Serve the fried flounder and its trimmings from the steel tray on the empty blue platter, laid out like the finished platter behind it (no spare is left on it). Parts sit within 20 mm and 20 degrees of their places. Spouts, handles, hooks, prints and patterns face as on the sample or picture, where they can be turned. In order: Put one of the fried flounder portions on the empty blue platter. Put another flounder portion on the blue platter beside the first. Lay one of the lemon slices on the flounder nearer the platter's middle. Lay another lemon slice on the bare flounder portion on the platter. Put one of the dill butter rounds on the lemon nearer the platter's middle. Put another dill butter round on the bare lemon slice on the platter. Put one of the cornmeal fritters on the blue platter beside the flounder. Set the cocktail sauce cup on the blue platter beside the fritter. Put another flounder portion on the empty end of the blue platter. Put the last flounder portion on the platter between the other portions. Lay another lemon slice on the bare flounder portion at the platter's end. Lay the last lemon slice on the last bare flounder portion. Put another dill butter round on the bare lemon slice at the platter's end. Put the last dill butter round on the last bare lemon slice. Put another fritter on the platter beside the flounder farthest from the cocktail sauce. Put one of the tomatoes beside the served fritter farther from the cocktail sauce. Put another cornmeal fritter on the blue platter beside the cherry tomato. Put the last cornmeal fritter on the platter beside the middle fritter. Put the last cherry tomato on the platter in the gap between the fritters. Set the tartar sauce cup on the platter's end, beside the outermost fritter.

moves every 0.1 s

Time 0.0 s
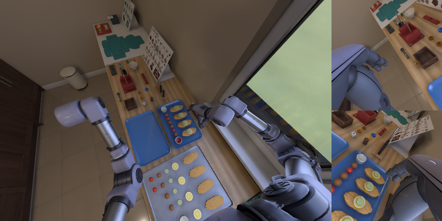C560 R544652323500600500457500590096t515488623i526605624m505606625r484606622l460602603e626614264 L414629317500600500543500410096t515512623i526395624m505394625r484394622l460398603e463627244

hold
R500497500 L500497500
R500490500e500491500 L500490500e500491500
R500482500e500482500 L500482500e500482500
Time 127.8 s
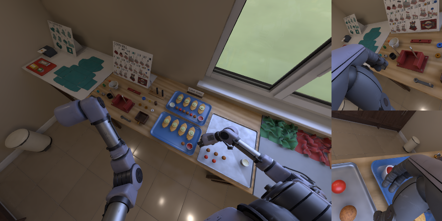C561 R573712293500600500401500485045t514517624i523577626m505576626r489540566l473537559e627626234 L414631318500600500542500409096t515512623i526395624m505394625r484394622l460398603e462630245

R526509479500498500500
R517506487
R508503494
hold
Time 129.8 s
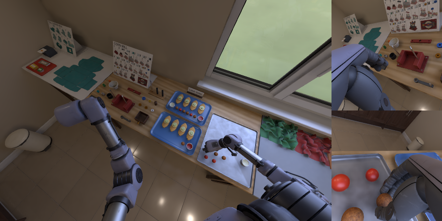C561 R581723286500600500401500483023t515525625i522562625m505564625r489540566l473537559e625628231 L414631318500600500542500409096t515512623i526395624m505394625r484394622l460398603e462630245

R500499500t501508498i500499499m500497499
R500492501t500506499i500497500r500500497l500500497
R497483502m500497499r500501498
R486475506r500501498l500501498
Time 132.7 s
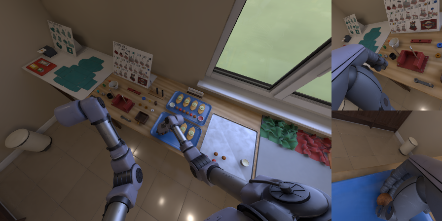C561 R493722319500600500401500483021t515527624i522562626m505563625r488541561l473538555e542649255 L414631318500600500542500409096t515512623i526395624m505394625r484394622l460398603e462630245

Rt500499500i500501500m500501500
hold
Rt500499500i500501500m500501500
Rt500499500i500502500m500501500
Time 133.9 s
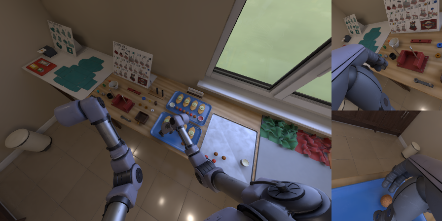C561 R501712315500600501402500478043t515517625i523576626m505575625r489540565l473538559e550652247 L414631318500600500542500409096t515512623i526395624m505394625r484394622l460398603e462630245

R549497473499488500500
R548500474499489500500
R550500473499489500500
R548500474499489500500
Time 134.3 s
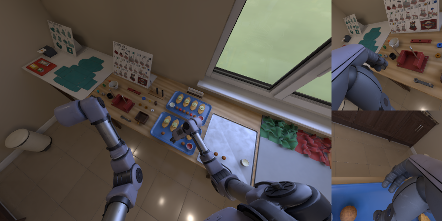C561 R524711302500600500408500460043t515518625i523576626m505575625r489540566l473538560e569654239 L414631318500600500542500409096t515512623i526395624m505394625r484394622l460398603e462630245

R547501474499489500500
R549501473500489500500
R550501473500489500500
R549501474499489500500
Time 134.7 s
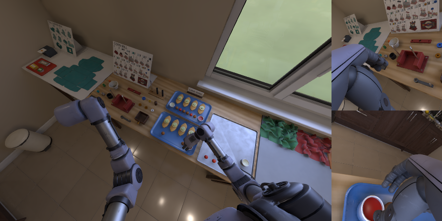C561 R545711290500600501416500445043t515518625i523576626m505575625r489540566l473538560e592650233 L414631318500600500542500409096t515512623i526395624m505394625r484394622l460398603e462630245

R547503474499489500500
R548504473500489499500
R546506475500489500500
R541506478499490500500
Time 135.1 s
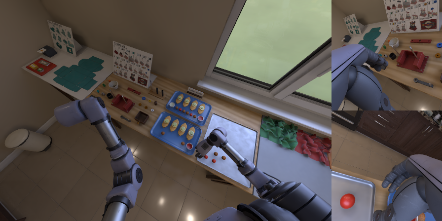C561 R565713279500600501427500432043t515518625i523576626m505575625r489540566l473538560e612639229 L414631318500600500542500409096t515512623i526395624m505394625r484394622l460398603e462630245

R531506483499493500500
R520504489500496500500
R509502495500498500500
hold
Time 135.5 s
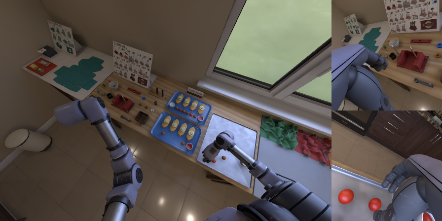C561 R575714274500600500432500427043t515518625i523576626m505575625r489540566l473538560e620633228 L414631318500600500542500409096t515512623i526395624m505394625r484394622l460398603e462630245

hold
hold
R500505499t500502500i500497500m500498500
R500510499t500506500i499494500m500495500
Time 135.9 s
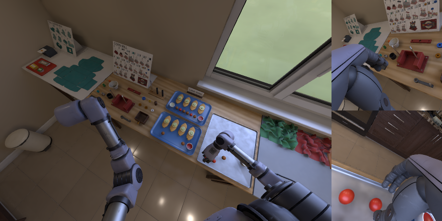C561 R575715274500600500432500427042t515518625i523576626m505575625r489540566l473538560e619634228 L414631318500600500542500409096t515512623i526395624m505394625r484394622l460398603e462630245

R499513499i499494500m500495500
R499514500t500505500i499493500m500495500
R499513499t500505500i499493500m500495500
R500511499t500505500i499493500m500495500
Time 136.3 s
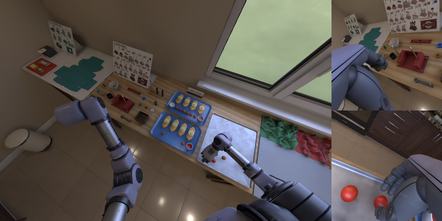C561 R575720273499600500432499427030t515524625i522568626m505569625r489540566l473538560e614638226 L414631318500600500542500409096t515512623i526395624m505394625r484394622l460398603e462630245

R500507500t500505500i499493500m500495500
R500503501t500505500i499493500m500494500
Rt500501499i500497499m500499499
Rt500506498i500496498m500498499r500500499l500500499
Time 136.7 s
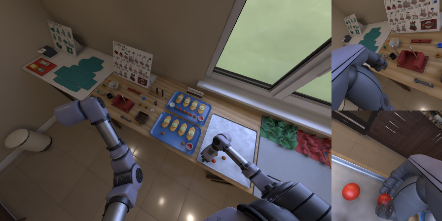C561 R575723273500600500432500427021t515527625i522562627m505564626r489540566l473538560e613639226 L414631318500600500542500409096t515512623i526395624m505394625r484394622l460398603e462630245

R500502500t501506498m500499499r500500497l500500498
R500501500i500498499l500500497
Rt501505499i500497499r500500497
hold
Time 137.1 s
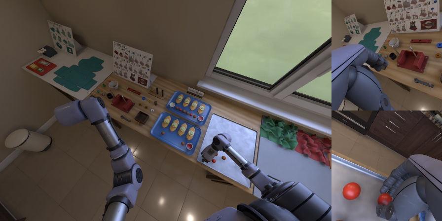C561 R575723273500600500432500427020t515528624i522562625m505564625r489540563l473538557e612639226 L414631318500600500542500409096t515512623i526395624m505394625r484394622l460398603e462630245

R500499499r500501498l500501498
R500493500
R498485501
R490477507
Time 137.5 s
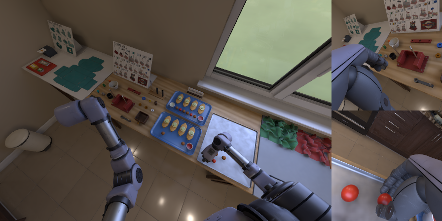C561 R575721273500600500432500427020t515528624i522562625m505564625r488541561l473538555e615637227 L414631318500600500542500409096t515512623i526395624m505394625r484394622l460398603e462630245

R479473512
R467479519
R458487524
R453494526
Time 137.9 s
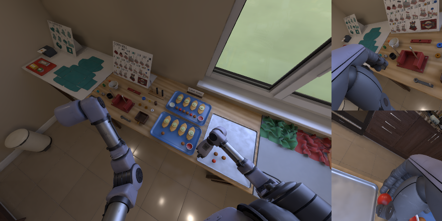C561 R562711281500600500432500427020t515528624i522562625m505564625r488541561l473539555e607643230 L414631318500600500542500409096t515512623i526395624m505394625r484394622l460398603e462630245

R454498526
R454500526
R455500526
R454500526
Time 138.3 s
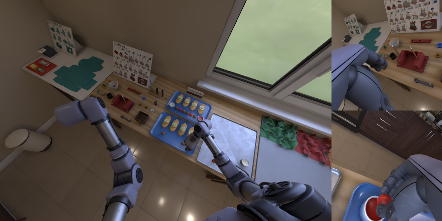C561 R542710292499600500432499427020t515528624i522561625m505564625r488541561l473539555e581653238 L414631318500600500542500409096t515512623i526395624m505394625r484394622l460398603e462630245

R455500525
R454500526
R455500526
R456501526
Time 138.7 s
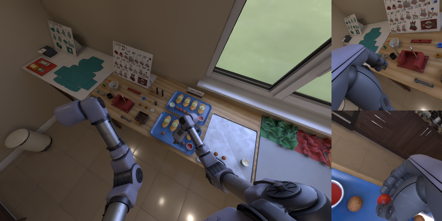C561 R525711302500600499432499427020t515528624i522561625m505564625r488541561l473539555e559653249 L414631318500600500542500409096t515512623i526395624m505394625r484394622l460398603e462630245

R456503525
R458509523
R465516520
R478519513
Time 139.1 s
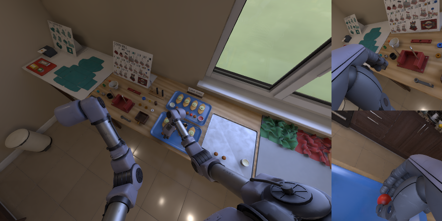C561 R505715314500600499432499427020t515528624i522561625m505564625r488541561l473539555e542647262 L414631318500600500542500409096t515512623i526395624m505394625r484394622l460398603e462630245

R489519506
R497517501
R500512500
R501506500
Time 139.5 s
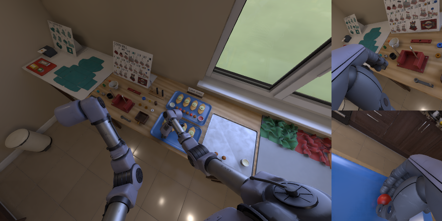C561 R502721315500600500432500427020t515528624i522561625m505564625r488541561l473539555e539644266 L414631318500600500542500409096t515512623i526395624m505394625r484394622l460398603e462630245

hold
hold
R500501500t500503500i500499500
R500502500t500501500m500499500
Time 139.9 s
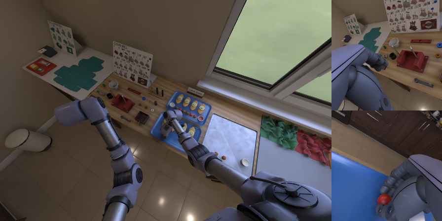C561 R502722315500600500432500427020t515528624i522561625m505564625r488541561l473539555e539644266 L414631318500600500542500409096t515512623i526395624m505394625r484394622l460398603e462630245

Rt500499500i500501500m500501500
hold
Rt500499500i500501500m500502500
Rt500499500i500501500
Rt500497500i500503500m500503500
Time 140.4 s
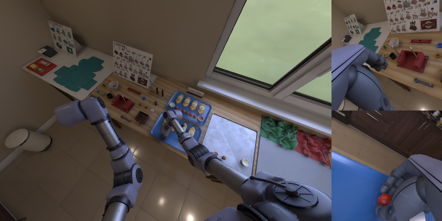C561 R502723315500600500432500427023t515527624i522563625m505566625r488541561l473539555e539644267 L414631318500600500542500409096t515512623i526395624m505394625r484394622l460398603e462630245

R500499500t500493500i501509500m500506500r500500502l500500501
R500492500t500491500i501512500m500509500r500499503l500499503
R502485499i501510500r500499504l500499504
R512479495t500497500
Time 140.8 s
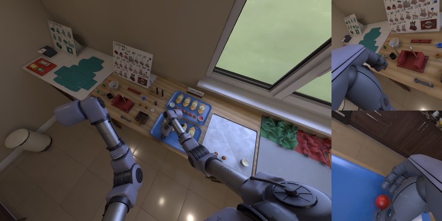C561 R502719315500600500432500427041t515518624i523574625m505575625r489540564l473538558e540645265 L414631318500600500542500409096t515512623i526395624m505394625r484394622l460398603e462630245

R525476490500502500500m500502500r500500502
R538481485500503500500l500500501
R546489482499504500500
R549496481499504500500
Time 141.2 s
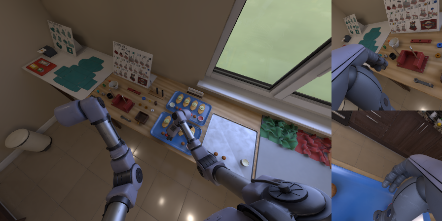C561 R514712311499600501430500429044t515517624i523576625m505576625r489540566l473538559e553651254 L414631318500600500542500409096t515512623i526395624m505394625r484394622l460398603e462630245

R551499481500504499500
R551501480500504500500
R550501481499504500500
R549500481499504500500
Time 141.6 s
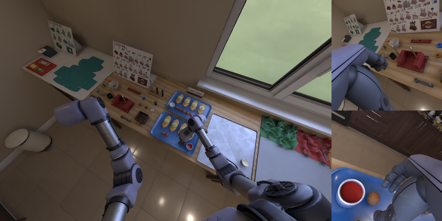C561 R535711302500600501425500433044t515517624i523576625m505577625r489540566l473538560e577653245 L414631318500600500542500409096t515512623i526395624m505394625r484394622l460398603e462630245

R548500481500504500500
R550501480500504500500
R549501482500504500500
R550501481499504500500
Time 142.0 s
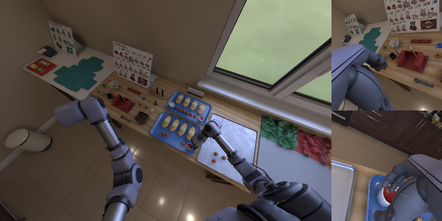C561 R556711294500600500421500438044t515518624i523576625m505577625r489540566l473538560e604644238 L414631318500600500542500409096t515512623i526395624m505394625r484394622l460398603e462630245

R549501481499504501500
R549502481500504501500
R548504482500503500500
R545506482500503500500
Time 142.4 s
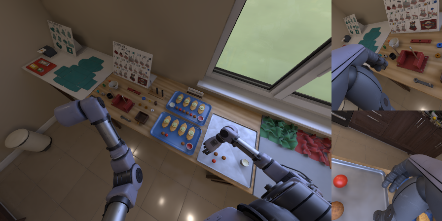C561 R580712285500600500418500443044t515518624i523576625m505577625r489540566l473538560e626626236 L414631318500600500542500409096t515512623i526395624m505394625r484394622l460398603e462630245

R541506484500503500500
R530505489500503500500
R519504493
R509502496
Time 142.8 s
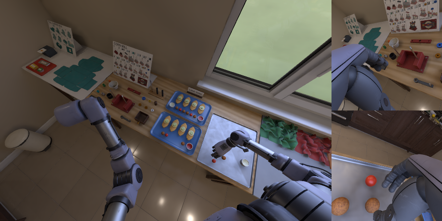C561 R594714279500600500415500447044t515518624i523576625m505577625r489540566l473538560e635615237 L414631318500600500542500409096t515512623i526395624m505394625r484394622l460398603e462630245

R503501498
hold
hold
R500504500t500502500i500498500m500498500
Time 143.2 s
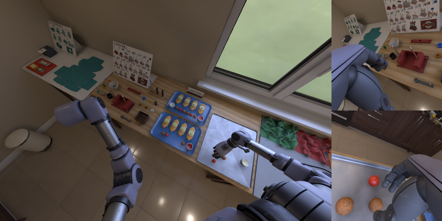C561 R595715279500600500416500446044t515518624i523576625m505577625r489540566l473538560e635615237 L414631318500600500542500409096t515512623i526395624m505394625r484394622l460398603e462630245

R500509500t500505500i500495500m500495500
R499513499t500505500m500495500
R500515499t500505500i500495500m500495500
R500513499t500504500i500495500m500495500
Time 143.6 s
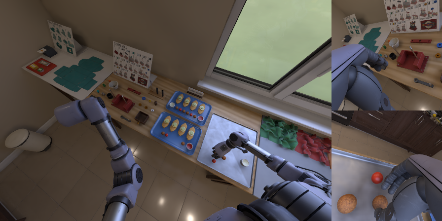C561 R595720279500600500416500446034t515522624i523571625m505571625r489540566l473538560e631621235 L414631318500600500542500409096t515512623i526395624m505394625r484394622l460398603e462630245

R500510500t500504500i500495500m500495500
R500506500t500504500i500495500m500495500
R500504500t500504500i500495500m500495500
Rt500499500i500495500m500498500
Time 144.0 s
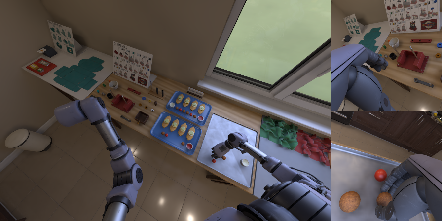C561 R595723279500600500416500446024t515526625i522565625m505566626r489540566l473538560e628624234 L414631318500600500542500409096t515512623i526395624m505394625r484394622l460398603e462630245

Rt500501500i500499500
Rt500506499i500499499m500498499r500500499l500500499
Rr500500497l500500498
Rt501507498i500498499m500498499l500500497
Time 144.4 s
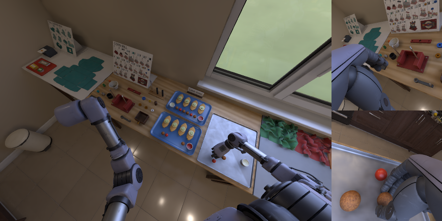C561 R595723279500600500416500446023t515527625i522564625m505565625r489540564l473538559e628624234 L414631318500600500542500409096t515512623i526395624m505394625r484394622l460398603e462630245

Rt501505499m500497499r500500497
R500499500l500501498
R500492500t500504499r500501498
R497483501
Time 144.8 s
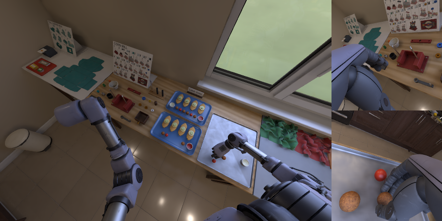C561 R594722279500600500416500446022t515528624i522564625m505565625r489541561l473538556e629623234 L414631318500600500542500409096t515512623i526395624m505394625r484394622l460398603e462630245

R487476505
R474474510
R461480515
R453489518
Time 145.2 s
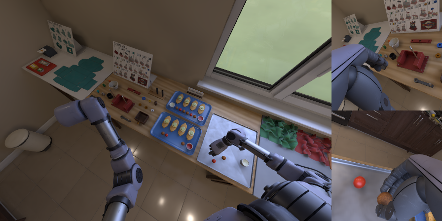C561 R585712283500600500416500446021t515528624i522564625m505565625r488541561l473539556e631621236 L414631318500600500542500409096t515512623i526395624m505394625r484394622l460398603e462630245

R448496519
R448499519
R448500520
R449500519
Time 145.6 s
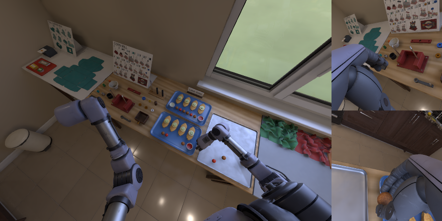C561 R562711291500600500416500446021t515528624i522564625m505565625r488541561l473539556e610640236 L414631318500600500542500409096t515512623i526395624m505394625r484394622l460398603e462630245

R449500519
R449500519
R448500520
R448500520
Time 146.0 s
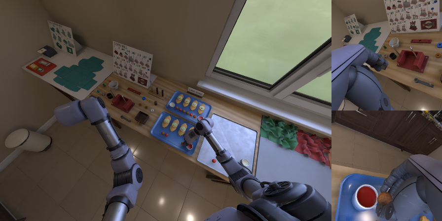C561 R540711300500600500416500446021t515528624i522564625m505565625r488541561l473539556e584652241 L414631318500600500542500409096t515512623i526395624m505394625r484394622l460398603e462630245

R449500519
R450502519
R453508518
R456514516
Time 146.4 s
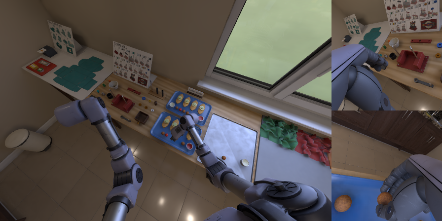C561 R518712308500600500416500446021t515528624i522564625m505565625r488541561l473539556e559653249 L414631318500600500542500409096t515512623i526395624m505394625r484394622l460398603e462630245

R471519510
R484521506
R496518502
R499513501
